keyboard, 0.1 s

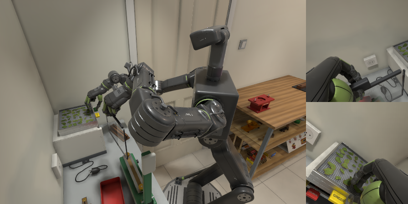R -361 542 855, -23 97 -9, -87 -25 -42, 20, tips 15 29 125, 24 64 125, 6 65 125, -10 40 66, -22 39 59. L -178 406 607, -22 96 19, 85 9 53, 7, tips 15 -37 123, 23 -59 125, 6 -58 125, -10 -43 56, -22 -42 51. Base. Camera 814, -1 51 86, 100 1 0

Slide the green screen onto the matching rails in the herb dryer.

L> x7
